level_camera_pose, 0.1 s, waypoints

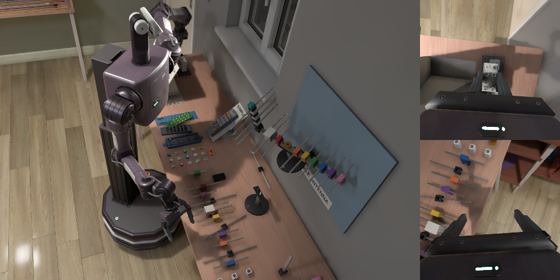R -1 1339 732, 35 88 -34, -70 0 -71, 110. L -105 1295 2055, -10 96 25, 93 1 37, 30. Base. Camera 1448, 6 73 68, 100 -9 0
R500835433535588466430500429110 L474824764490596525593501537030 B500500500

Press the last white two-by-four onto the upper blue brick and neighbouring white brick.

R500835433534588466430500429110 L473828766489596525593501537020 B500501500
